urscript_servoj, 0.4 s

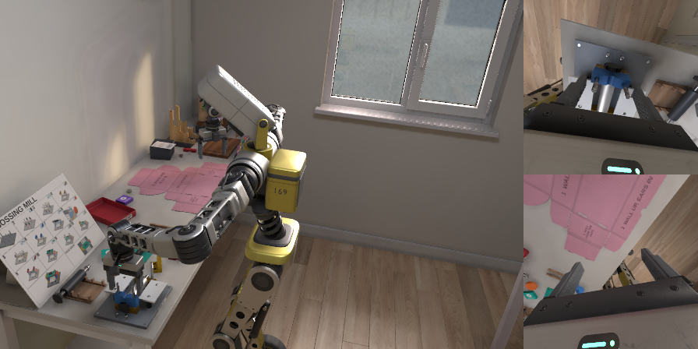R joints 71 86 -62 122 94 -99 81, 330 -370 231, -1 0 -100, -71 -70 1, 104. L joints 63 88 -80 112 83 -74 -65, 338 420 99, 0 0 -100, 100 0 0, 82. Torso joints 446. Base. Camera -282 1430 1072, 19 -88 -44, -97 -24 6
servoj([1.2352, 1.5070, -1.0773, 2.1252, 1.6398, -1.7230, 1.4091]) # right
rq_move(15) # right
servoj([1.0935, 1.5357, -1.3991, 1.9525, 1.4410, -1.2922, -1.1395]) # left
rq_move(64) # left
set_torso([0.446])
set_base([0.000, 0.000, 0.0000])

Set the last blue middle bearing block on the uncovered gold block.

servoj([1.1654, 1.5330, -1.3022, 2.0548, 1.4942, -1.4531, -1.0724]) # left
rq_move(46) # left
set_base([0.000, 0.000, 0.0003])
